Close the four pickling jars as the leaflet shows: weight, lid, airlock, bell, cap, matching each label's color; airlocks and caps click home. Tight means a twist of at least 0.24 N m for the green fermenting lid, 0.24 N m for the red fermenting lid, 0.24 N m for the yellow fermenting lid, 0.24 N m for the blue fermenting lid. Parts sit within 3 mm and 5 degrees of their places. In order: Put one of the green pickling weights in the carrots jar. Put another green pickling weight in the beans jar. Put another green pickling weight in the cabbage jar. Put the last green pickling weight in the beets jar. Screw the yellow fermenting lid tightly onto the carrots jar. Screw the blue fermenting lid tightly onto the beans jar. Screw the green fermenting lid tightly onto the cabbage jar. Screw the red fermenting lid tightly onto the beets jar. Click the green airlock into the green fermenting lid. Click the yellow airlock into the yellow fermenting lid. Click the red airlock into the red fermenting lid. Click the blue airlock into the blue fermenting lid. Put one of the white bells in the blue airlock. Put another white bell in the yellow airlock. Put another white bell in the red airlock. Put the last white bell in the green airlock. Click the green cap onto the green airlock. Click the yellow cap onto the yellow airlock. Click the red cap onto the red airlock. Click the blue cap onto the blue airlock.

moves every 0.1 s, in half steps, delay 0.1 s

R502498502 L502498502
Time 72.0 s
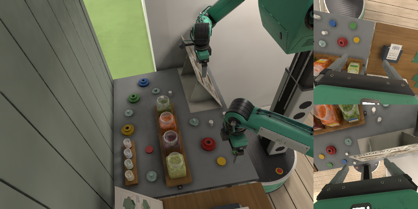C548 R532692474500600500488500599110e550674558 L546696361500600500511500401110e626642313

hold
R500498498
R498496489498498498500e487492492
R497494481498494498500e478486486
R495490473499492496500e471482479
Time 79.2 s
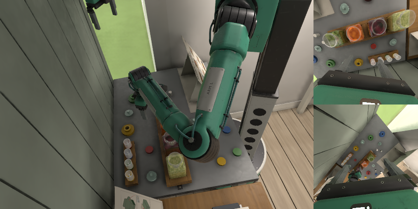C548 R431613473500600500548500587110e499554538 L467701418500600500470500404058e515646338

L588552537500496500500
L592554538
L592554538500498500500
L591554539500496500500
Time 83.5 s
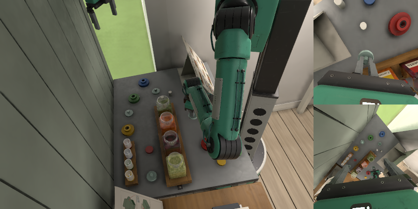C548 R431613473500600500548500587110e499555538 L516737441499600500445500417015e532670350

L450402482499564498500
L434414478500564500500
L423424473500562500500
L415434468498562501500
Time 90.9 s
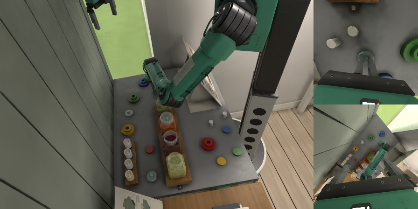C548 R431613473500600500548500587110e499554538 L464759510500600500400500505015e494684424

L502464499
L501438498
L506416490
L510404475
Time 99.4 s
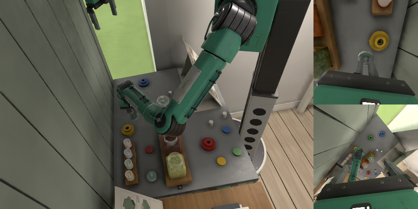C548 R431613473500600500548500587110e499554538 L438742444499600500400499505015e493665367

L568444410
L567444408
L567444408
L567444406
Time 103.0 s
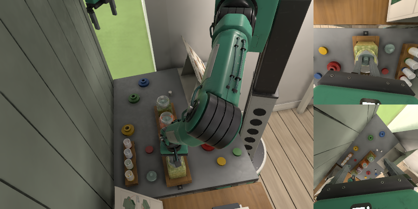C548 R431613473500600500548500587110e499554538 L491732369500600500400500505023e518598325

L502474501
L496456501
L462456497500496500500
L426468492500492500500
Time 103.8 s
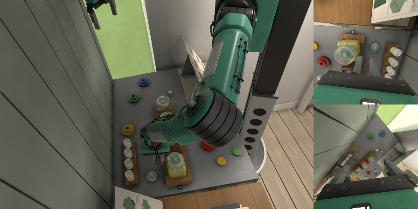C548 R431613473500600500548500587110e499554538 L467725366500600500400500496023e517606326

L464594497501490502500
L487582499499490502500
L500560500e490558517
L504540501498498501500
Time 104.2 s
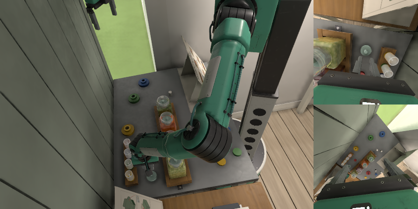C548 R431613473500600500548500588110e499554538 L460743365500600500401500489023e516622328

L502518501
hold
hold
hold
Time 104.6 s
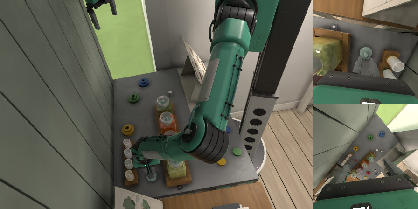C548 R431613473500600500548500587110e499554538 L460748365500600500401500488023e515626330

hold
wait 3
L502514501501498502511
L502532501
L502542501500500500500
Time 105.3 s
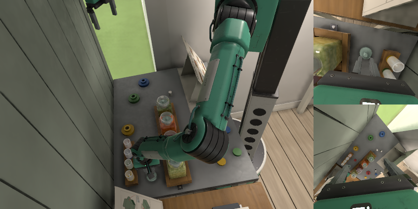C548 R431613473500600500548500587110e499554538 L460751365500600500401500487034e515629331

L502540501
L502530501
L502520501
hold
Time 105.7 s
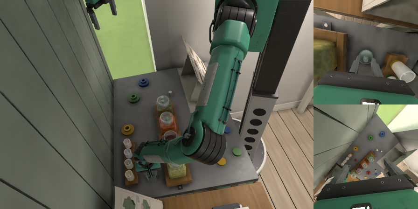C548 R431613473500600500548500587110e499554538 L460759365500600500401500488034e515635333

hold
hold
L502498501500500500475
hold
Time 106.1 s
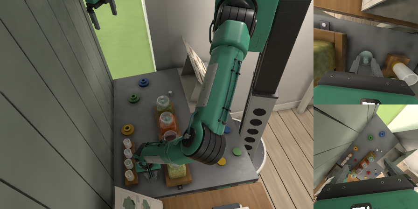C548 R431613473500600500548500587110e499554538 L460760365500600500401500488032e515636333

hold
hold
L502486501
L502466501500498500500
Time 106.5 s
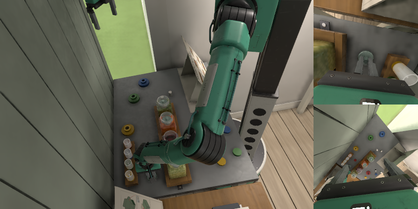C548 R431613473500600500548500587110e499554538 L460760365500600500401500488015e515635333

L505440503500490500500
L508416506500482500500
L515400517501476502500
L524394527500470500500
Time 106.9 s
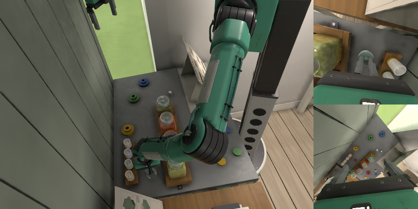C548 R431613473500600500548500587110e499554538 L460748366500600500402500480015e515626330

L533396541500468500500
L541402555500468500500
L552416567502470499500
L561428575502470499500
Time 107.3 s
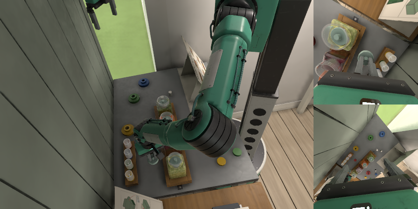C548 R431613473500600500548500587110e499554538 L467726374499600499409499458015e517608326

L566440580502468499500
L567448584500468500500
L561472577499470498500
L549506560502476499500
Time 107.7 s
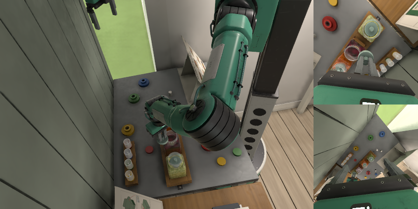C548 R431613473500600500548500587110e499554538 L482711393499600499423499436015e517603326

L530528538502482499500
L514532515500488500500
L505524503
L504510501500498500500
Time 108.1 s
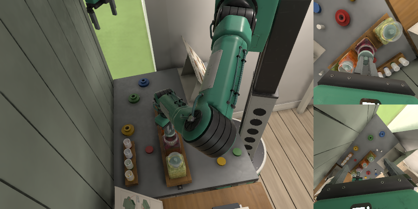C548 R431613473500600500548500587110e499554538 L487717399500600500432500427015e517612327

hold
hold
hold
L502510499
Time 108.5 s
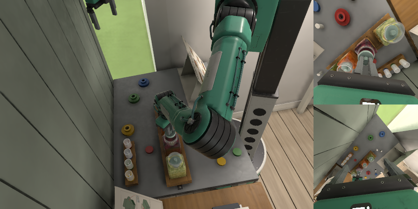C548 R431613473500600500548500587110e499554538 L487718399500600500432500426015e517612327

L502522499
L502534499
L500540500
L502538501
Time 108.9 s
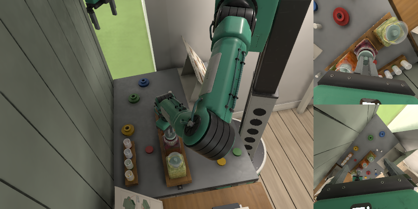C548 R431613473500600500548500587110e499554538 L487724399500600500432500427015e517618327

L504534501
L504524501
L502514501
L502506501
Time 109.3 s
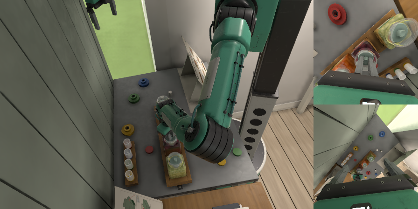C548 R431613473500600500548500587110e499554538 L487731399500600500432500427015e517623328

hold
hold
L502500501500500500510
L502500501500500500508
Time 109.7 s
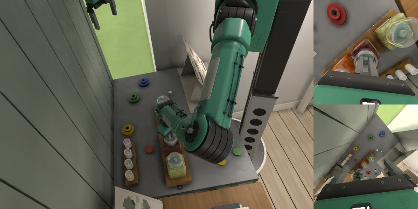C548 R431613473500600500548500587110e499554538 L487731399500600500432500427017e517623328

hold
hold
L502486501
L502466501
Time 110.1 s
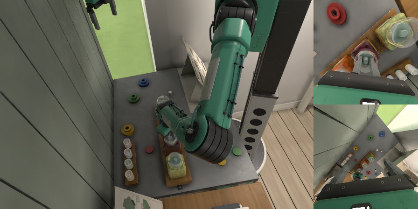C548 R431613473500600500548500587110e499554538 L487731399500600500432500427023e517623328

L490452509500492500500
L471448522500476500500
L445466535500460500500
L422500549500450500500
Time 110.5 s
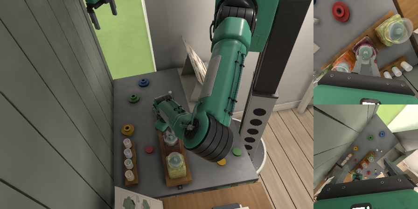C548 R431613473500600500548500587110e499554538 L482722402500600500442500419023e515623329

L409526555500446500500
L407536557501444502500e466608559
L411542556501444502500e461598566
L413544554501444502500
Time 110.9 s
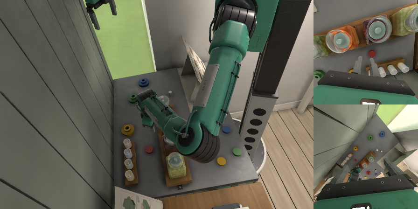C548 R431613473500600500548500587110e499554538 L462728414500600500479500402023e508646341

L415546553501444502500
L413546554499444502500
L413548554498444501500
L413548554501446502500
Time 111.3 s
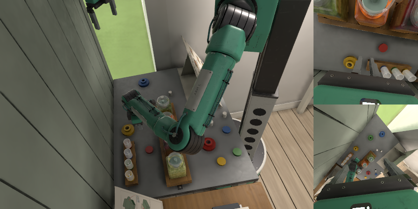C548 R431613473500600500548500587110e499554538 L442738425500600500522500402023e500663359

L419544548501450502500
L432536540499456502500
L454530529499468502500
L479528514499480504500
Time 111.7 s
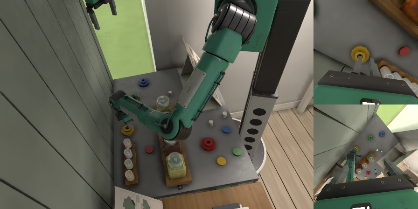C548 R431613473500600500548500587110e499554538 L426748436501600500555499416023e494672377

L496520501499490504500
L501508498501496502500
hold
hold
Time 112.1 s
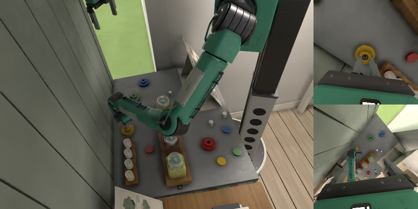C548 R431613473500600500548500587110e499554538 L424751436500600500561500420023e494673379

hold
L502498501500500500540
L504498501500500500540
L504498501498500501540
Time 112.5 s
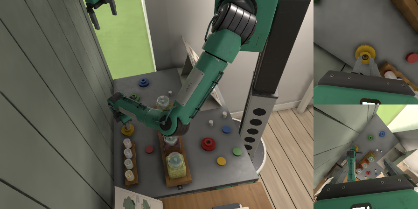C548 R431613473500600500548500587110e499554538 L424752436500600500560500420040e494673379

L502498499498500501540
L501496502500500500529
L502496501
hold
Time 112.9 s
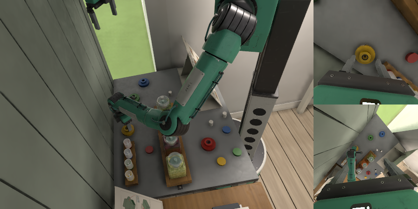C548 R431613473500600500548500587110e499554538 L424751436500600500561500420063e494673379

hold
hold
hold
L501500502
L499504502
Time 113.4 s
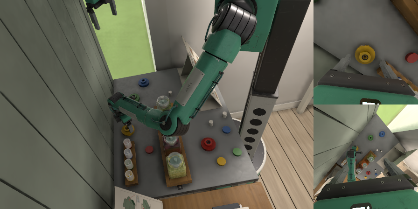C548 R431613473500600500548500587110e499554538 L424752436500600500561500420092e494673379

L499512504
L501524502
L502532501
L504534499
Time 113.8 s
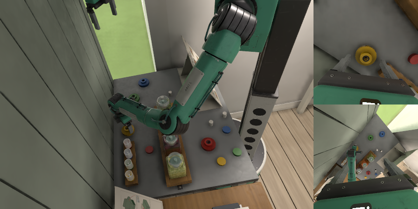C548 R431613473500600500548500587110e499554538 L423756437500600500561500420092e494674382

L502530501
L502522501
L502512499
hold
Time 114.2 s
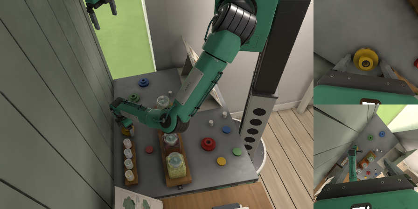C548 R431613473500600500548500587110e499554538 L423762437500600500561500420092e494676384

hold
hold
L502498501500500500468
hold
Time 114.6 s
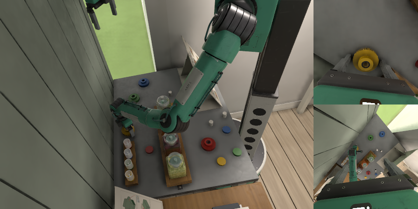C548 R431613473500600500548500587110e499554538 L423763436500600500561500420081e494676384

hold
hold
L502486501
L502466501500498500500e493488487
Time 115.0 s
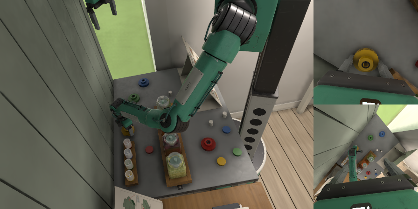C548 R431613473500600500548500587110e499554538 L423763437500600500560500420073e494676384

L508444500500492500500e496484476
L515424500500486500500e502482468
L529412499500480500500
L545406497500474500500
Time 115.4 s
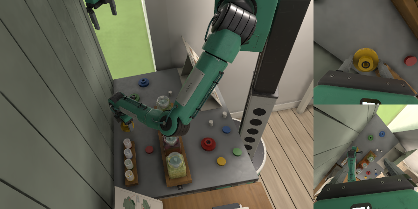C548 R431613473500600500548500587110e499554538 L426747436500600500568500427073e495672376

L564412494500472500500
L580422490500474500500
L590434489499474498500
L598446487499472498500e542486448
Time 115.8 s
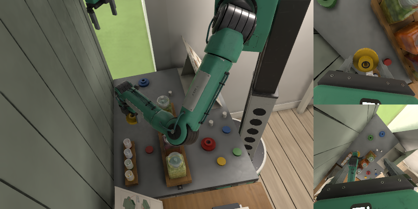C548 R431613473500600500548500587110e499554538 L442730434499600500582501442073e504669363

L601454484499472498500e546482447
L603458484499474498500e549482450
L606460485500474500500e550482452
L606460485500472500500e550480454
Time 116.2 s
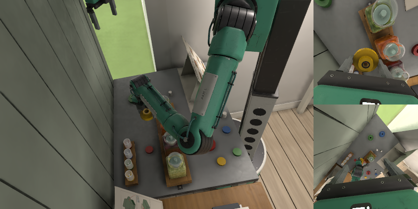C548 R431613473500600500548500587110e499554538 L464720430499600500592501460073e515665352

L597464485499474498500e545478459
L583470487499478498500
L559486489499484498500
L529506492500490500500
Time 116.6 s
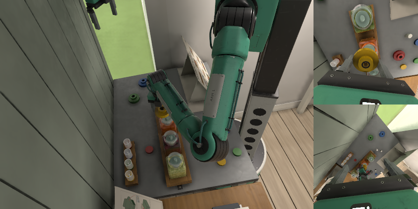C548 R431613473500600500548500587110e499554538 L482714427500600500597500476073e524660344

L510514497
L502508499
hold
hold
